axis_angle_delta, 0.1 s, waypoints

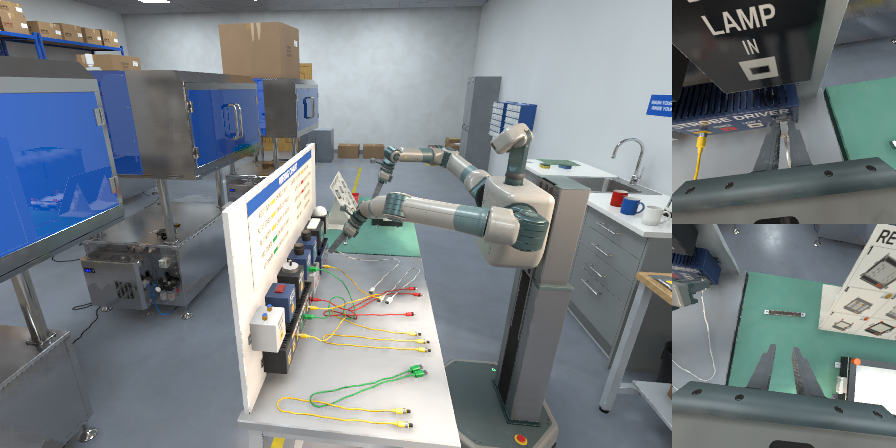R 571 -505 1058, 34 0 -94, 0 -100 0, 30. L 757 -211 888, 60 0 -80, 0 -100 -1, 15. Base. Camera 543 1384 1623, 11 -93 -35, -99 -12 0

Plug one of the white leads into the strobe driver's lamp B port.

right position: 0.1 0.0 -0.1; rotation: 0.24 -0.23 0.94 0.4
left position: 0.5 -0.1 0.0; rotation: -0.20 -0.92 0.33 0.6; gripper: 0.0
base: 0.0 0.0 0.0
